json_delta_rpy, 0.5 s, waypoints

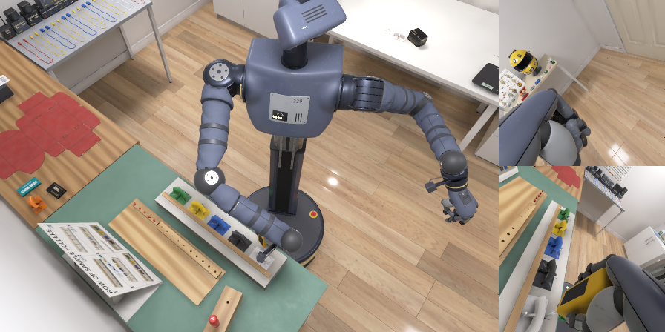R 411 -36 216, -5 -5 -100, -69 -72 7, 35, tips 16 17 124, 23 67 125, 5 67 126, -12 65 121, -27 86 110. L 302 566 343, 0 0 -100, -75 -67 0, 0, tips 21 -44 80, 18 -47 124, 6 -44 74, -10 -40 66, -22 -38 60. Base. Camera 897 37 1444, -53 -12 -84, -17 98 -3

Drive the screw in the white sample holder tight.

{"right": {"position": {"x": 0.0, "y": 0.5, "z": -12.0}, "rotation": {"roll": 0.1, "pitch": -0.1, "yaw": 0.0}, "grip": 0.21, "thumb": {"thumb_x": 1.7, "thumb_y": 44.0, "thumb_z": -16.9}, "index": {"index_x": -3.0, "index_y": -25.3, "index_z": -9.4}, "middle": {"middle_x": 0.2, "middle_y": -15.9, "middle_z": -6.8}, "ring": {"ring_x": 0.3, "ring_y": -5.2, "ring_z": -1.7}, "little": {"little_x": -0.3, "little_y": 1.4, "little_z": -0.2}}, "left": {"position": {"x": -0.6, "y": 0.1, "z": 0.1}, "thumb": {"thumb_x": 0.8, "thumb_y": -0.3, "thumb_z": 0.1}, "index": {"index_x": -0.7, "index_y": -1.8, "index_z": 1.0}, "middle": {"middle_x": -0.1, "middle_y": 0.4, "middle_z": -0.5}, "ring": {"ring_x": -0.1, "ring_y": 0.7, "ring_z": 0.5}, "little": {"little_x": -0.1, "little_y": -0.4, "little_z": 0.5}}}
